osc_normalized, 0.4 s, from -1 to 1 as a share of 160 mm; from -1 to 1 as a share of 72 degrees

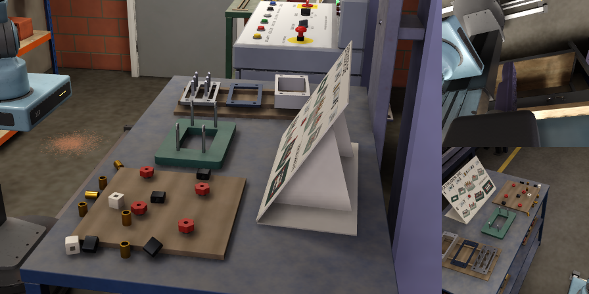R 197 -365 326, 0 0 -100, 0 -100 0, 72. Base. Camera 1024 -1567 615, -16 89 -43, 98 18 0

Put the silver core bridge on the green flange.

[0.085, 0.071, -0.037, -0.006, -0.003, 0.041, -0.69, 0.000, 0.000, 0.000]
